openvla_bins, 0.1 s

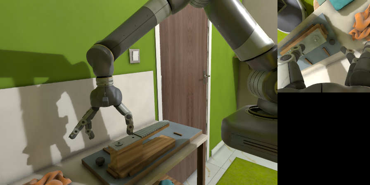R -109 146 607, 6 98 19, -99 8 -10, 119, tips 0 -75 177, 30 125 157, 0 67 178, -30 125 157. Camera 426, -6 -98 -18

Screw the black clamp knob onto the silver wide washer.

122 131 131 126 101 123 171 128 130 128 128 128 128 128 125 128 128 128 128
